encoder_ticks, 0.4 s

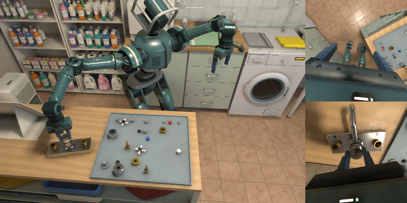R joints 58 112 -73 68 106 -82 161, 171 -742 971, -1 0 -100, 41 91 -1, 36. L joints 122 18 -96 69 -63 105 -127, 494 86 1191, 0 0 -100, 0 -100 0, 110. Torso joints 382. Base. Camera 995 -834 1837, -56 48 -68, 66 75 -2
2704,3326,1217,2826,3249,1111,3880,36,3435,2252,960,2831,1333,3240,603,110,382,0,0,2048

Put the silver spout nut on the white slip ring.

2697,3326,1221,2824,3252,1111,3949,22,3435,2252,960,2831,1333,3240,603,110,382,0,0,2048
